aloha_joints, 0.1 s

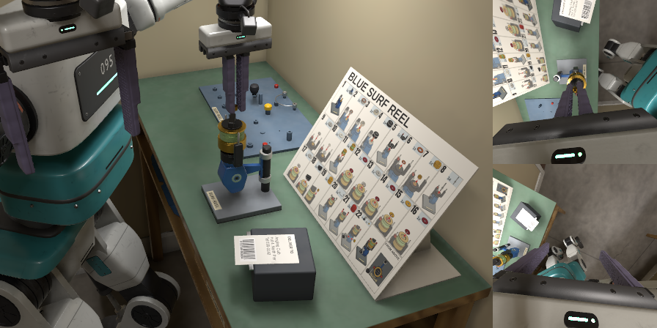R joints 164 61 -110 116 143 -115 100, 243 -279 405, 0 0 -100, -63 -78 0, 128. L joints 110 40 -83 119 114 -100 28, 344 140 251, 0 1 -100, -80 -60 -1, 12. Torso joints 318. Base. Camera 552 -786 757, -16 81 -56, 98 20 1
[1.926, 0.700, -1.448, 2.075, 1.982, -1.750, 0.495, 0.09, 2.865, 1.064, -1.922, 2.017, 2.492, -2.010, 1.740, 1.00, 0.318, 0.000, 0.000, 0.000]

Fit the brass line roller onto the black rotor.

[1.886, 0.606, -1.465, 2.015, 1.926, -1.714, 0.457, 0.00, 2.865, 1.065, -1.922, 2.016, 2.493, -2.009, 1.741, 1.00, 0.318, 0.000, 0.000, 0.000]
